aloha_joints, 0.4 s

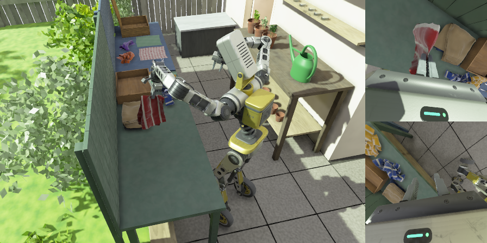R joints 134 60 -110 121 -76 87 -54, 394 -237 1135, 26 0 -97, -90 -37 -24, 40. L joints -30 140 34 93 117 -78 96, 483 322 1164, 20 17 -96, 90 -43 11, 4. Torso joints 441. Base. Camera -534 1173 2112, 50 -55 -66, -76 -65 -3
[-0.520, 2.435, 0.601, 1.622, 2.038, -1.354, 1.668, 0.03, 2.331, 1.047, -1.927, 2.110, -1.320, 1.520, -0.938, 0.36, 0.441, 0.000, 0.000, 0.000]

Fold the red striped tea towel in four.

[-0.587, 2.514, 0.652, 1.561, 2.070, -1.335, 1.637, 0.06, 2.334, 1.060, -1.927, 2.116, -1.322, 1.526, -0.940, 0.37, 0.441, 0.000, 0.000, 0.049]
